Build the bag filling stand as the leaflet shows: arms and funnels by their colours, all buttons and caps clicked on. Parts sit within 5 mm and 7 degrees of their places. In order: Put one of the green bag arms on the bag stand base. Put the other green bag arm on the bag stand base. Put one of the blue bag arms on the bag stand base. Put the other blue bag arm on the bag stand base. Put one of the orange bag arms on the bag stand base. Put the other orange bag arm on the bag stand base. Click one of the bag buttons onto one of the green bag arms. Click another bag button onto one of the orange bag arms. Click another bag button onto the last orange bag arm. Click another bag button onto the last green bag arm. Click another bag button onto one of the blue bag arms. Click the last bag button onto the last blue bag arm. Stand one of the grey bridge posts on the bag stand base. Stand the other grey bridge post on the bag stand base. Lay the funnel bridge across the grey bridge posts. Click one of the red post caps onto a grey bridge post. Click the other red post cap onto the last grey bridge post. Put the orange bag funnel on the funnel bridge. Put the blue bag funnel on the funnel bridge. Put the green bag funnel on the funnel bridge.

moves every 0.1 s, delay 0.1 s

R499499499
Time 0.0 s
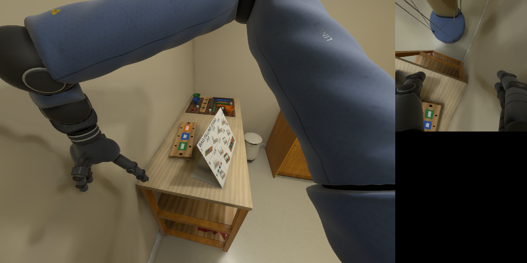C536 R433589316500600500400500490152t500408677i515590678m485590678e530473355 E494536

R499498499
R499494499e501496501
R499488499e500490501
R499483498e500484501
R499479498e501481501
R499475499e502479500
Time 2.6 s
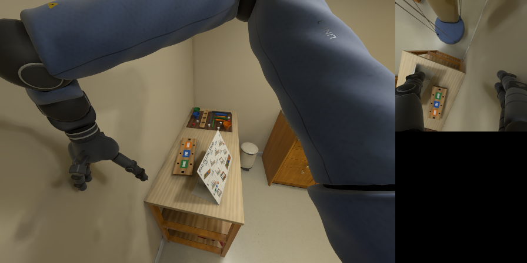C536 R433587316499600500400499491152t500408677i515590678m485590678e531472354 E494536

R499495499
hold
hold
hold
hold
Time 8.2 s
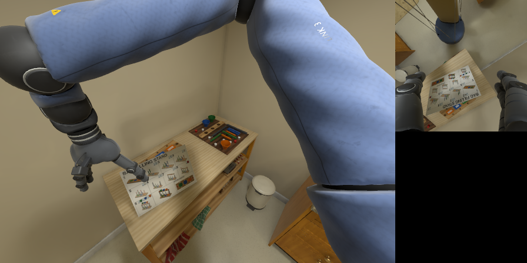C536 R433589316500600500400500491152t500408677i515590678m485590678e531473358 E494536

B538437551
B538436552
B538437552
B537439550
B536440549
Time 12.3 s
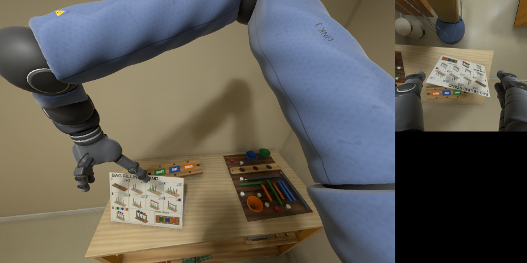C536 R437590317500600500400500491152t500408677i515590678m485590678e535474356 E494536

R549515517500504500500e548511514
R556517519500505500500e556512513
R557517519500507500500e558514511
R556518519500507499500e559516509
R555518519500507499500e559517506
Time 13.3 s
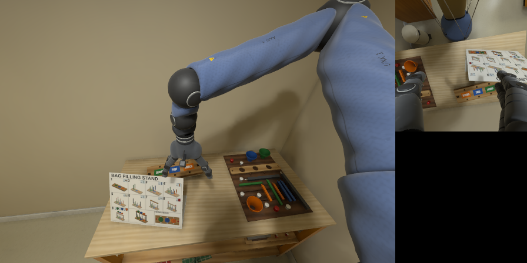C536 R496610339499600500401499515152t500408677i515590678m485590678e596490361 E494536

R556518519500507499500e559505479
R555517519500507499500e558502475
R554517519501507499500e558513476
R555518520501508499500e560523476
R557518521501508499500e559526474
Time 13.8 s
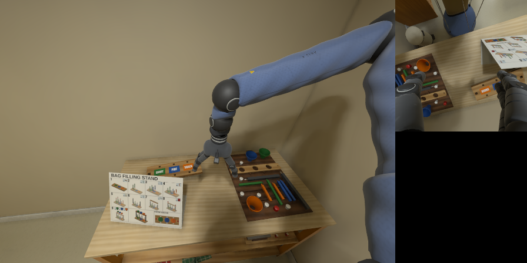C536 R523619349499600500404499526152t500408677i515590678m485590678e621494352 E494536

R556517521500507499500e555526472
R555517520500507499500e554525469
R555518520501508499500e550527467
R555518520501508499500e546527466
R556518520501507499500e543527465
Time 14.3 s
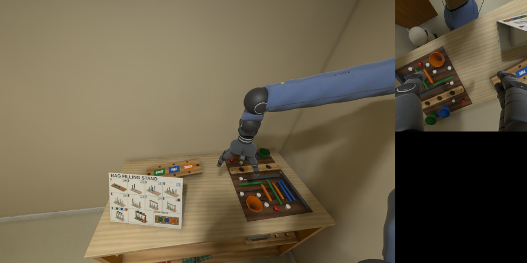C536 R554630360499600499408499540152t500408677i515590678m485590678e650508336 E494536

R556517521501507499500e537524466
R556517521501507499500e533525467
R555517521501507499500e530524468
R553517520501507499500e525521471
R549515519501505499500e522523474
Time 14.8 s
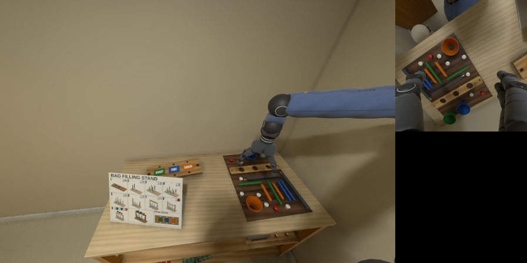C536 R584640371499600499414500551152t500408677i515590678m485590678e669521318 E494536

R539512516501503499500e517521480
R529508511501502499500
R517504507
R509502504
R503501502
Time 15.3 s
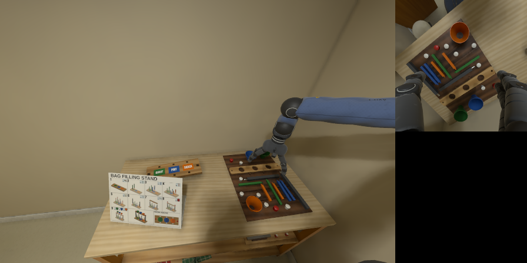C536 R601646377499600499416500555152t500408677i515590678m485590678e676529308 E494536

R501501500
hold
hold
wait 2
R498498499
R498497499
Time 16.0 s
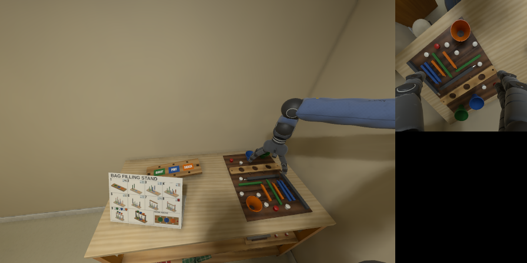C536 R602647378500600500416500555152t500408677i515590678m485590678e677529308 E494536

hold
R499498499
hold
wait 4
R496507501500497500500t500508500i500492500m500492500
R493516502500492500500t500512500i500488500m500488500
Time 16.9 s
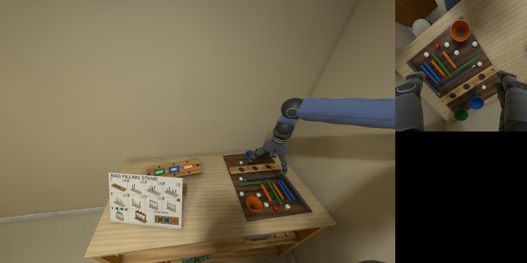C536 R601648379500600500416500554152t500410677i515588679m485588679e676530309 E494536

R492520503500486500500t500511500i500489500m500489500
R492520503501481500500t500509499i500490499m500490499e494503510
R493520502501476500500t500507500i500489500m500489500
R493519503501473501500t500506500i500489500m500489500
R494517502500471501500t500506500i500488500m500488500e500517505
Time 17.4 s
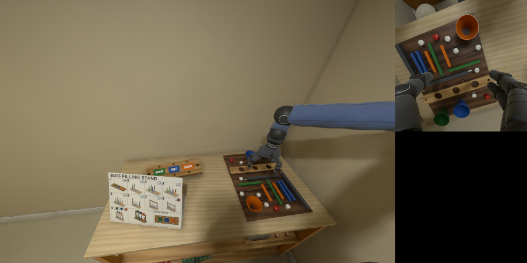C536 R598659381500600500402500519120t500426677i515569678m485569678e673531316 E494536

R494515501501470501500t500507500i500489500m500489500
R495513501501470501500t500507500i500489500m500489500
R495512502501470501500t500508500i500488500m500488500
R495511502501470501500t500509500i500488500m500488500e499514503
R495511501501470501500t500509500i500488500m500488500e500514502
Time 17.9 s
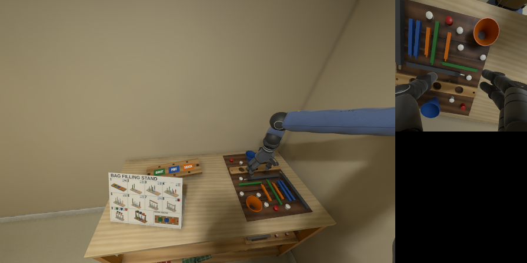C536 R596667382498600499405498469094t500436677i515553678m485553678e671536318 E494536

R495511500501470501500t500509500i500488500m500488500
R495511501501470501500t500509500i500488500m500488500
R496511501501470501500t500509500i500488500m500488500
R496511502501470501500t500511500i500488500m500488500e500510502
R495512501502470501500t500512500i500487500m500487500e499516502
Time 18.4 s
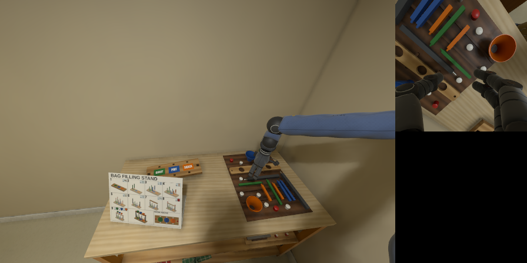C536 R594674383497600499441497419059t500452677i515533678m485533678e670541321 E494536

R495514501502470501500t500512500i500487500m500487500e497513504
R495517501501470501500t500513500i500494500m500494500e497507506
R494519502501470501500t500513500i500494500m500494500
R493521503502472501500t500513500
R493525502502475501500t500503499i500497499m500497499
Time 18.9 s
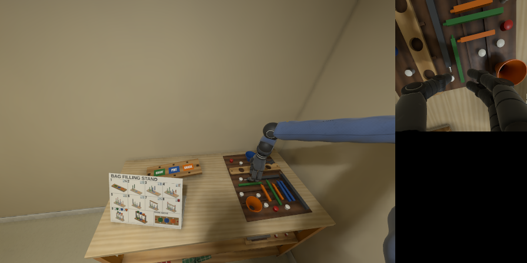C536 R592685385496600498487498401029t500470677i515521679m485521679e668546325 E494536

R496524501501483501500t500509496i500492497m500492497
R497523500501491501500t500503499i500499499m500499499
R498518500501496500500t500509498i500495499m500495499e498517502
R498513499t500512497i500492498m500492498e500516500
R499508498t500513496i500490497m500490497e500512499
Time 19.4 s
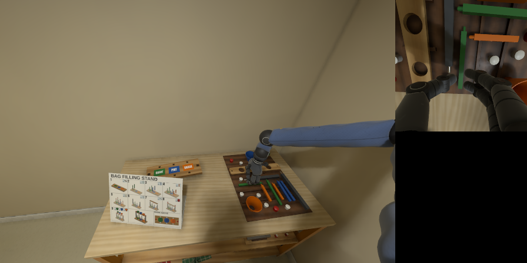C536 R590696386496600498510499400012t500480675i515515677m485515677e665552329 E494536

R499504499t500496502i500505501m500505501
R499502499t500491504i500510503m500510503
R499503499
hold
R499499499
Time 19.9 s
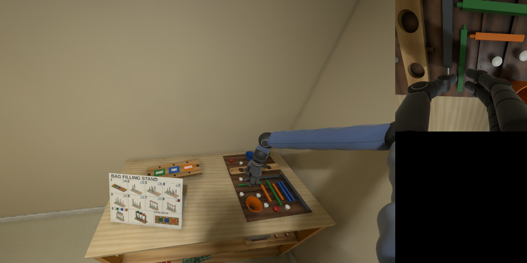C536 R590700386496600499510499400018t500479676i515519678m485519678e664556329 E494536

hold
hold
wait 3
R498505499
R498512499501500500500
R498516498
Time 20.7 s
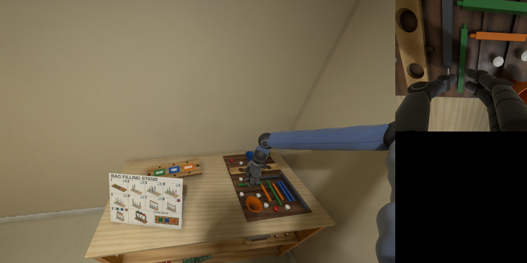C536 R590702386496600499510499400018t500479676i515520678m485520678e664556329 E494536

R498514499
R498507499
hold
hold
hold
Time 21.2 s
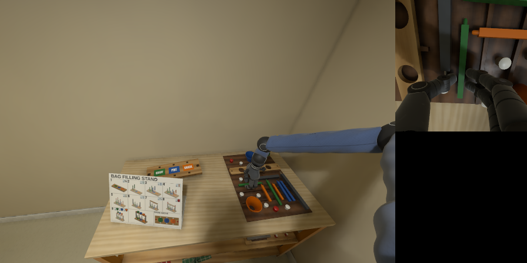C536 R590707385496600500510500400018t500479676i515520678m485520678e663560330 E494536

R500500499
R499502499
R499502499
R499501499
R499501499501500501500
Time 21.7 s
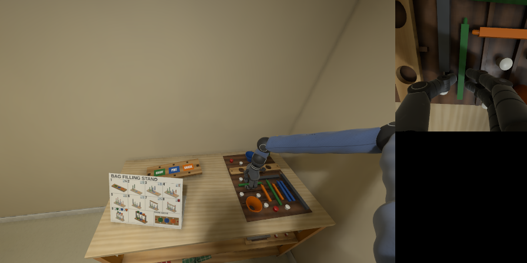C536 R590708386496600500510500400018t500479676i515520678m485520678e663560330 E494536

hold
R499498499500500500500
hold
hold
hold
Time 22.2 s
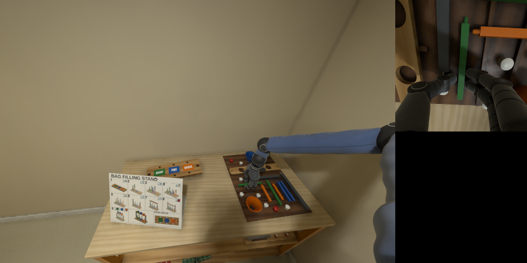C536 R589709386495600500510500400018t500479676i515520678m485520678e663561330 E494536

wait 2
Rt500501500i500498500m500498500
Rt500504500i500495500m500495500
hold
Rt500504500i500495500m500495500
Rt500499500i500499500m500498500
Rt500505498i500496498m500496498
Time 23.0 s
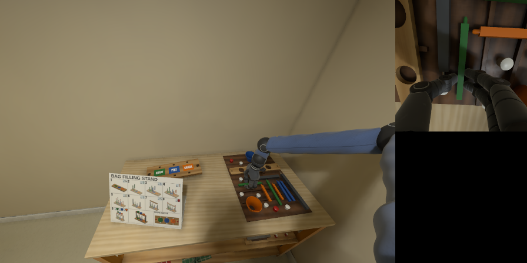C536 R590708386495600500510500400011t500482677i515516678m485515679e663560330 E494536

Rt500512495i500492496m500492496
Rt500518493i500488495m500488495
hold
Rt500516493i500488495m500488495
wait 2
R499496499
R499492499
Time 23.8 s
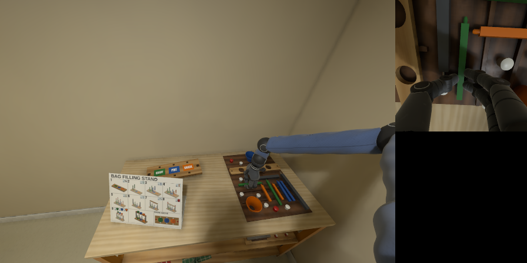C536 R589709386495600500510500400008t500484676i515515677m485514678e663561330 E494536

R499488499
R499486499
R499487499
R500490498
hold
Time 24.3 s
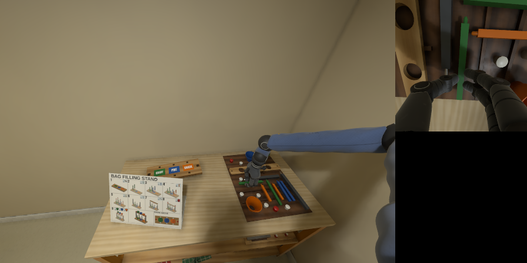C536 R589703386495600500510501400008t500484676i515515677m485514678e665558328 E494536

hold
hold
hold
R497487499
R492475501
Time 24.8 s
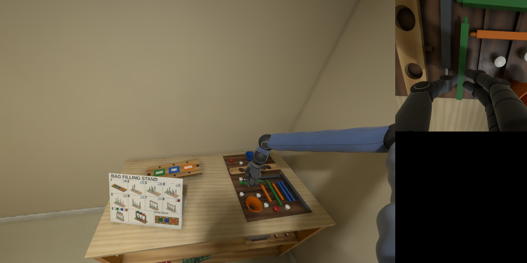C536 R590702385495600500510500400008t500484676i515515677m485514678e665558328 E494536

R474473505499505502500
R455479509497512505500e485498518
R444484512495521510500e483504519
R442486513492529513500e487508514
R443489512489533514500e488514512
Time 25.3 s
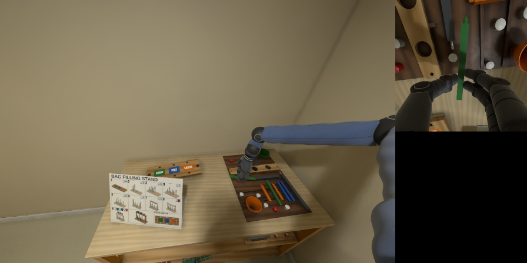C536 R570692390484599497487495401008t500484676i515515677m485514678e660557334 E494536

R445489512488533514500e490518509
R444489512486533515500e490519508
R444490512484532515500
R444491513482531514500
R443491513480530513500
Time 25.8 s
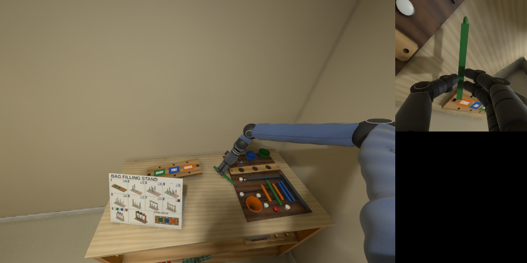C536 R540686397457590490439463430008t500484676i515515677m485514678e654564340 E494536

R443492513478530513500e483529510
R444492512477529512500e482530509
R444493512475527512500e480534508
R443493512474526512500e477536509
R443493513472524511500e474540508
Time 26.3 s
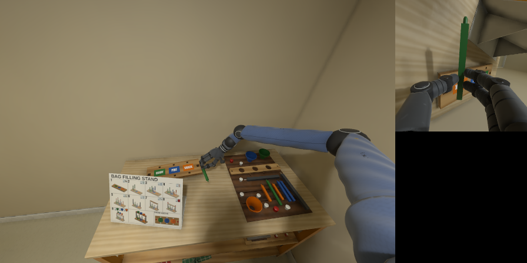C536 R506682405431570484429429497008t500484676i515515677m485514678e641582347 E494536

R443493513471523511500e472543506
R443494512469521511500e468545505
R444494512468520510500e465545504
R443495513467518510500e461546504
R443495512467516510500
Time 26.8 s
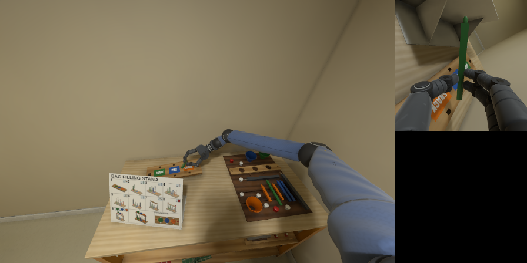C536 R479679411415548480449434555008t500484676i515515677m485514678e627600350 E494536

R442496512466514509500
R442496512465512509500
R441497512465510509500
R441498513466508508500
R442500512473505506500
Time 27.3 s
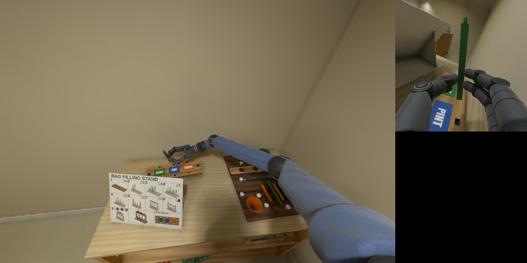C536 R448676419404519478473478594008t500484676i515515677m485514678e601623351 E494536

R446504511482503504500e437512507
R461512507491502502500e453505506
R481518503497502501500e470504503
R495517500e484503502
R499511499e490500501
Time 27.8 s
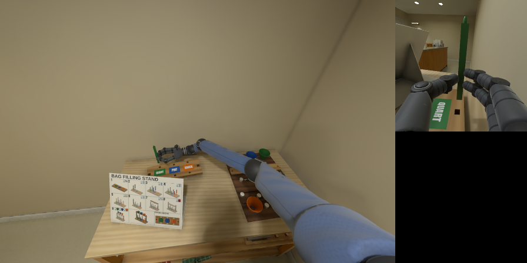C536 R429683423403508478478500597008t500484676i515515677m485514678e574631353 E494536

R500506499e493499502
R499503499e493500503
hold
hold
hold
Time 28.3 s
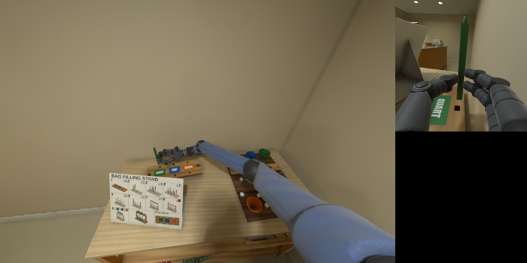C536 R429685423403508478478500598008t500484676i515515677m485514678e572631353 E494536

hold
hold
hold
R500499498
hold
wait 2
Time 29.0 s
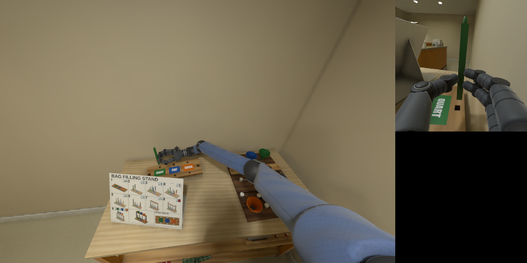C536 R429685423403508478478499598008t500484676i515515677m485514678e573631353 E494536

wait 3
R499500499
R500502498
R500503498500499500500
R500504498
R500504498
R500505498
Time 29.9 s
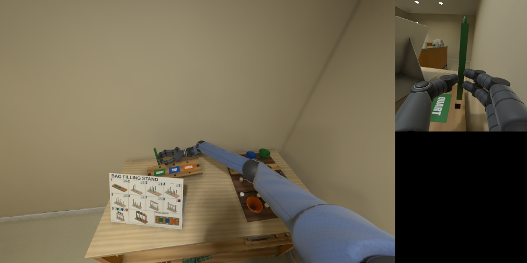C536 R430687423403508478477499597008t500484676i515515677m485514678e572631353 E494536

R500504498
R500504498
R500504498
R500504498499499500500
R500504498
